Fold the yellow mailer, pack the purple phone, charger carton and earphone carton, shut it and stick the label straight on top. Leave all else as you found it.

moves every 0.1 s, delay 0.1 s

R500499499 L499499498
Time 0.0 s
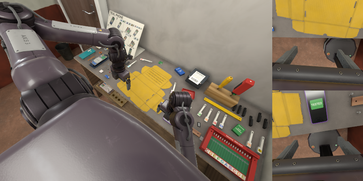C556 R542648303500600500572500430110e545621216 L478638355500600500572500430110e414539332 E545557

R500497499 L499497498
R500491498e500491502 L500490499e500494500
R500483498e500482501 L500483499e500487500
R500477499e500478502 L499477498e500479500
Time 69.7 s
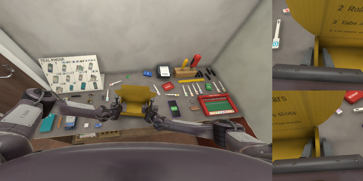C557 R525693344506572569600500491038e588607271 L472691348509571570599500487026e410586293 E500557

R508461485497499500540 L495457487499508502500e468474494
R521466481491498500540 L490456488497517503503e460469487
R533476479485496499531 L488460489496525505503e459466482
R539485482483495499500 L487466491496527505503e465468481
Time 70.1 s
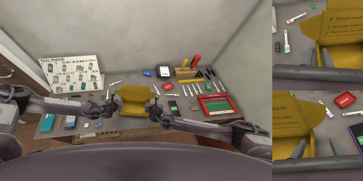C557 R533680338505580560600498494077e603601264 L468675344521574564593504464026e394573288 E500557

R540492484483495500500 L488472493496527505503e471473480
R541497486483495500500e510497480 L488475494496527505500
R544502491481495499500e502499495 L487475497495528505500
R547506496479495499500 L487474500495530506500
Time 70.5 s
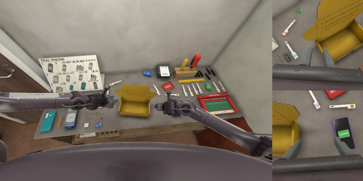C557 R554679333501594534600497504091e609599255 L462661342540581543566507425029e383560281 E500557

R548510504477495499500 L490475507494533507500
R548515513477494499500 L494476518494536507500
R540515515480495500500 L498478527494537507500
R528510511485497501500 L500481531494535508500e540479544
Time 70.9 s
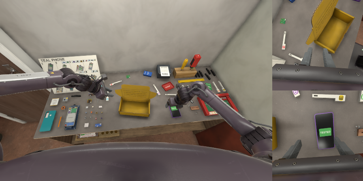C557 R572684338500600505599499513091e604599266 L460651350546588512518504402029e387550287 E500557

R515505505492498500500 L501484527495528507500e545481540
L501487518497520504500
L501492507498511502500
L500496501
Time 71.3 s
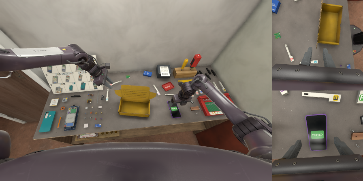C557 R574685338500600500599500514091e601598270 L460647357542590497492500400029e400544298 E500557

R499499498
hold
hold
hold
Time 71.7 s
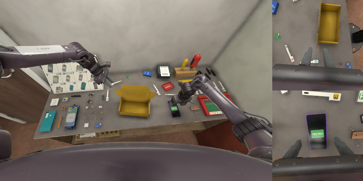C557 R574685338501600500599499514091e602599270 L460647357542591496492500400029e402544299 E500557

hold
R501499499
hold
hold
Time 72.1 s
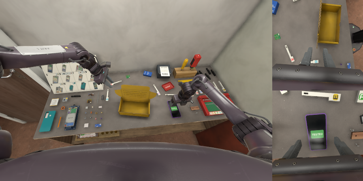C557 R575685338500600500599499514091e602598270 L460647357542591497492500400029e401544299 E500557

R499502499499500500497
R499516499499501500500
R498529498
R499531498
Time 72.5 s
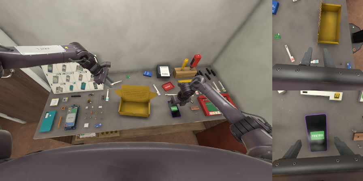C557 R574694338500600499599500513088e599600271 L460647357542591497492500400029e401544299 E500557

R499525499
R500518499
R500512498
R500505498
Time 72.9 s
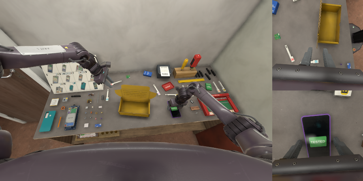C557 R574701338500600499599500513088e596602272 L460647357542591497492500400029e401544299 E500557

hold
R500499499
hold
R500499499500500500497
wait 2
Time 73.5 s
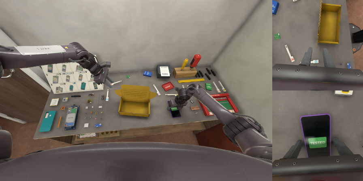C557 R574701338500600499599500513088e596602272 L460647357542591497492500400029e401544299 E500557

hold
R500499499501500500497
hold
R500499498500500500497
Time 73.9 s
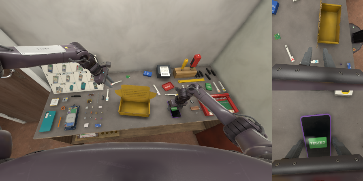C557 R574701338500600500599500513079e596602272 L460647357542591497492500400029e401544299 E500557

R500499499
R500499500500500500497
hold
R499499498500500500497
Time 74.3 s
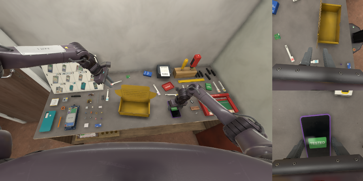C557 R574701338500600500599500513076e596602272 L460647357542591497492500400029e401544299 E500557

hold
R500499499500500500497
hold
R500499499500500500497
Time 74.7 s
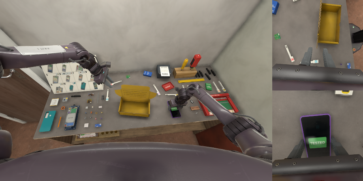C557 R574701338500600500599500513072e596602272 L460647357542591497492500400029e401544299 E500557

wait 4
R499499498
hold
hold
hold
R500490498
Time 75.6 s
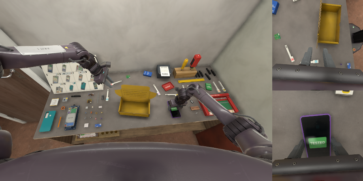C557 R574701338500600500599500513072e596602272 L460647357542591497492500400029e401544299 E500557

R498479497500499500500
R491470492500495500500
R481465485500490500500
R470467476500484500500 L499499498
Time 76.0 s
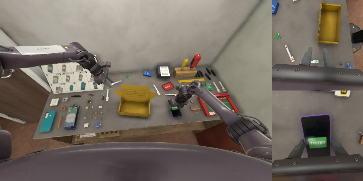C557 R571692336500600500598500519072e600601269 L460647357542591496492500400029e401544299 E500557

R460472470500480500500e506495499
R456475467500477500500e508487509
R455477466500476500500e507482518
R456479466499477500500e502483522
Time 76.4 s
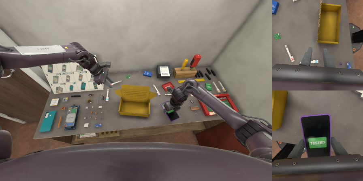C557 R554680323501600501588499548072e604596271 L460647357542591497492500400029e401544299 E500557

R460480468499479500500e496485524
R469484475499483500500e494488522
R480489483499489501500e495492516
R491495492499495501500e497496509
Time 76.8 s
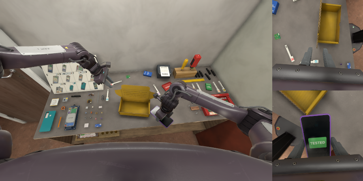C557 R539672311501600500571499571072e603591279 L460647357542591496492500400029e402544299 E500557

R498498497
R500499499500500500500
hold
B500500501
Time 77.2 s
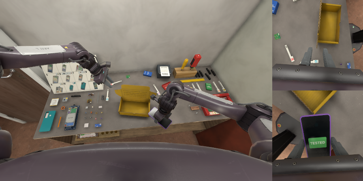C557 R538671310500600500569500573072e603590280 L460647357542591496492500400029e401544299 E500557

B500498507
B501494518
B502489530
B503484542
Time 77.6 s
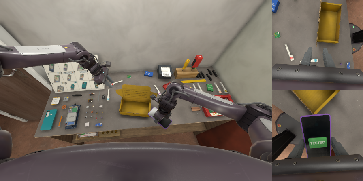C557 R538671310500600500569500573072e603590280 L460647358542591497492500400029e402544299 E500557

B503481552
B504478561
B504476568
B505474573
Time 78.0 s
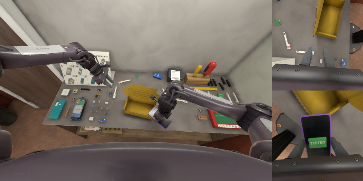C557 R538671310500600500569500573072e602590283 L460647357542591497492500400029e401544297 E500557

B505474575
B505474575
B505474573
B505475569
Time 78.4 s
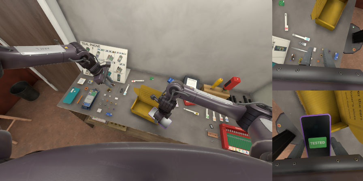C557 R538671310500600500569500573072e603590283 L460647358542591497492500400029e401544297 E500557

B504478563
B503481555
B502484545
B502488534
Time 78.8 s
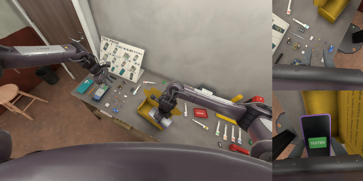C557 R537671310500600500569500573072e602590281 L460647357542591496492500400029e401544298 E500557

B501493521
B501497509
hold
hold
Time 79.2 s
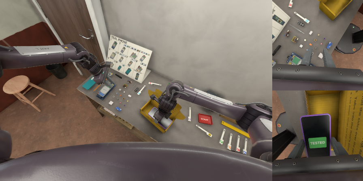C557 R538671310500600500569500573072e603590280 L460647357542591497492500400029e401544299 E500557

hold
hold
hold
R500504499e499505501 L500504499e503506502
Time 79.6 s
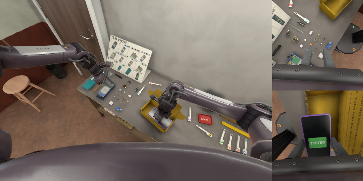C557 R538671310500600500569500573072e603590280 L460647358542591497492500400029e401544299 E500557

R500511499e499512501 L500511499e503514502
R500517499e499518502 L500517498e503519502
R500516499e499518502 L500517499e503519502
R500511499e499513501 L500511499e503514502
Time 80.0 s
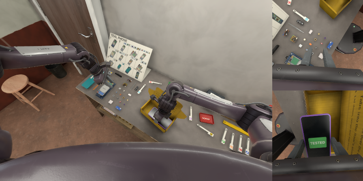C557 R538671310500600499569500573072e603590280 L460647357542591496492500400029e401544299 E500557

hold
hold
hold
hold
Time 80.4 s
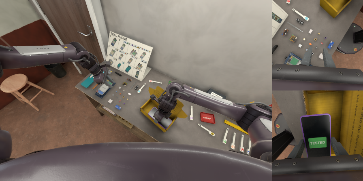C557 R538671310500600500569500573072e603590280 L460647357542591497492500400029e401544299 E500557

hold
R500503513501500499500e495495511 L501500499
R499506525502500499500e491489520
R500509527e491489519
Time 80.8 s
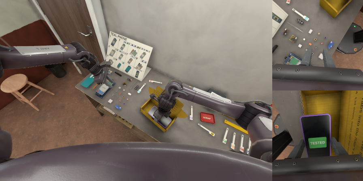C557 R537673316501600501569498573072e601588284 L460647358542591497492500400029e401544300 E500557

R503512521e492495512
R503517511
R501522502
R500528498
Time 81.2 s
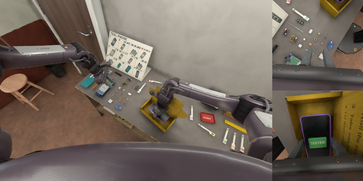C557 R538682322501600501569498573072e599588286 L460647357542591497492500400029e401544299 E500557

R500529498
R500523499
R501514500
R500508499
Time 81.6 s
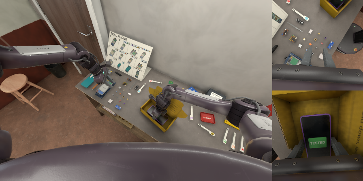C557 R538691322501600501569498573072e596591285 L460647357542591497492500400029e401544299 E500557

R500504498
R500501498 L500499498
hold
hold
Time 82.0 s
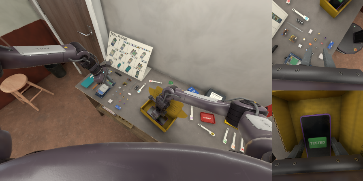C557 R538692321501600501569498573072e596592285 L460647357542591497492500400029e401544299 E500557

hold
hold
hold
R500500500
hold
hold
R501500500501500500510
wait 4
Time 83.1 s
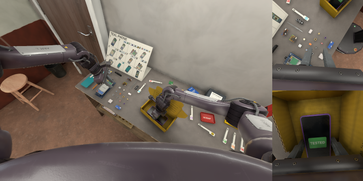C557 R538692322501600501569498573072e596592285 L460647357542591497492500400029e401544299 E500557

hold
hold
hold
R500490499
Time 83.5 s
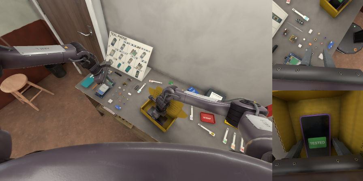C557 R538693322501600502569498573082e596592285 L460647357542591496492500400029e401544299 E500557

R500478498
R502465497500501500500
R505457492500502499500
R514461482500505499500
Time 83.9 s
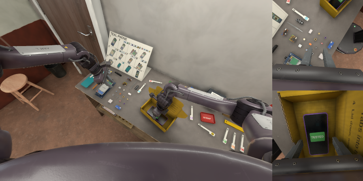C557 R539679320502600502570498572082e600588284 L460647357542591496492500400029e401544299 E500557

R523470470501508499500e527484484
R532482459501511499500e534482474
R538489453502513499500
R541492453503516499500
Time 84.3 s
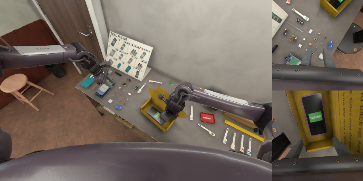C557 R554669302504600505582494557082e615580273 L460647357542591496492500400029e401544299 E500557

R543492457504520498500
R547492465506526497500
R549492475508531498500
R550493492510533498500
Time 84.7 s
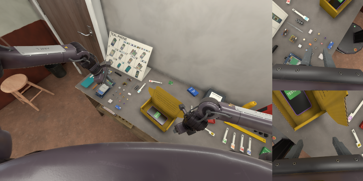C557 R575666289510599512598487518082e628565253 L460647358542591497492500400029e401544300 E500557

R551495509511533498500
R549496525512531499500
R546497536512529499500
R539498544511527500500
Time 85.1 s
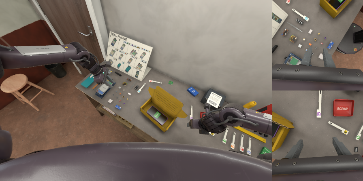C557 R594665300519596521596487475082e631555245 L460647358542591497492500400029e401544300 E500557

R533498549510525501500
R527498553510523502500
R523499555510521502500
R518502556509519501500e489524530
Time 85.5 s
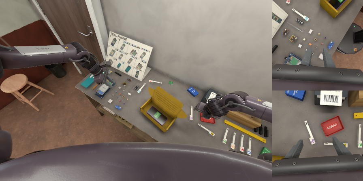C557 R608665326526592528578497438082e629561251 L460647358542591497492500400029e401544300 E500557

R513506557507517499500
R506510559506514497500
R500513558504511496500
R498514556504509496500
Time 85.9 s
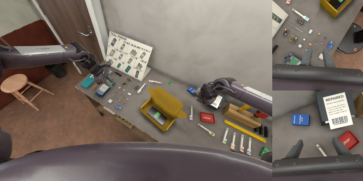C557 R610669349534590529565500424082e620574267 L460647358542591497492500400029e401544299 E500557

R497514550503508496500
R497510537503506497500e469515535
R497505524502504498500
R499502511
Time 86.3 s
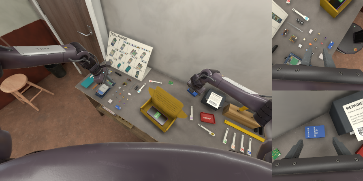C557 R610674367541587528557500418082e609581280 L460647357542591496492500400029e401544299 E500557

hold
hold
hold
hold
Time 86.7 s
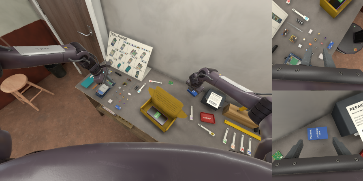C557 R610674367541587528557500418082e608581282 L460647357542591497492500400029e401544299 E500557

hold
hold
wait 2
R502508501501500499511
R505518504
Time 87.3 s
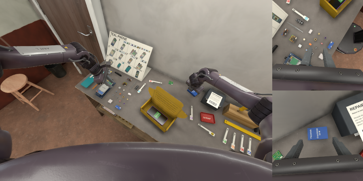C557 R610676368541587529557500418082e607582282 L460647357542591497492500400029e401544299 E500557

R508524505500500500500
R510524506
R510522506
R509518505
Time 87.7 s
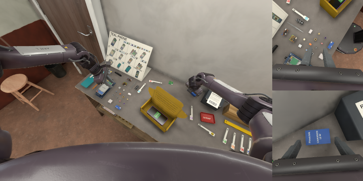C557 R615688371541587528557500418093e600586285 L460647357542591496492500400029e401544299 E500557

R506514503
R504509502
R502504501
hold
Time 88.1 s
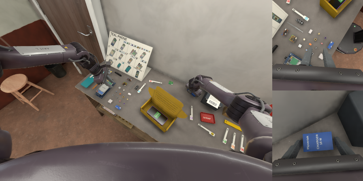C557 R617692372541587528557500418093e595589288 L460647357542591497492500400029e401544299 E500557

hold
hold
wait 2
R500497497
hold
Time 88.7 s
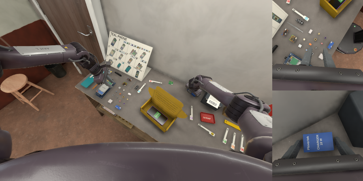C557 R617692372541587528557500418093e596589287 L460647357542591497492500400029e401544299 E500557

hold
hold
R499499498500500500497
hold
hold
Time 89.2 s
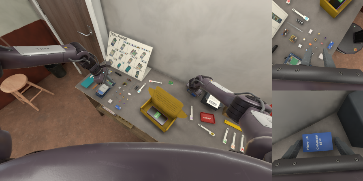C557 R617692372541587528557500418092e596588287 L460647357542591497492500400029e401544299 E500557

R499498499500500500497
R499498499500500500497
hold
R500498498500500500497
